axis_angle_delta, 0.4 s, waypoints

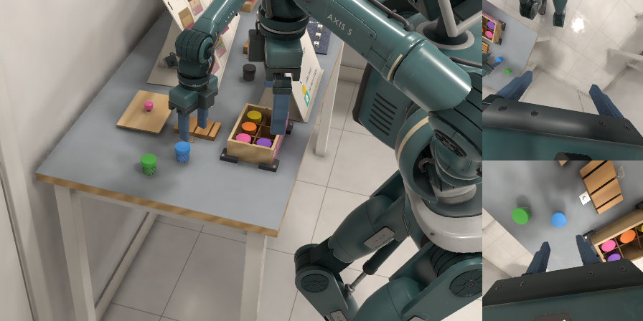R 474 -149 104, 0 0 -100, -63 -78 0, 50. L 352 223 440, 0 0 -100, 0 100 0, 110. Base. Camera 470 1058 1024, -7 -77 -64, -100 4 5

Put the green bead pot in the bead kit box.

right position: 10.6 2.3 -1.8; rotation: 0.01 -0.04 1.00 11.6
left position: 0.0 0.0 0.0; rotation: -0.77 0.64 0.00 0.1
base: 0.0 0.0 0.0
